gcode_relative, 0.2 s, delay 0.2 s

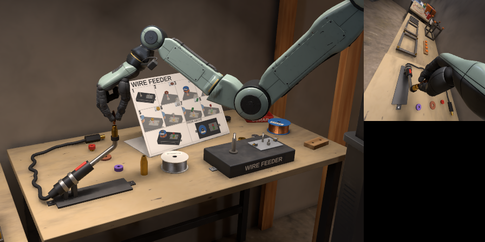R 396 593 251, 0 0 -100, 12 99 0, 0, tips 20 45 149, 31 64 149, 8 64 150, -13 52 68. Base. Camera -801 703 675, 91 -24 -35, -25 -97 2

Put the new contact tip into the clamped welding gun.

G91 G1 X-0.4 Y0.0 Z-2.8
M100 (middle) -0.5 -1.5 -0.6
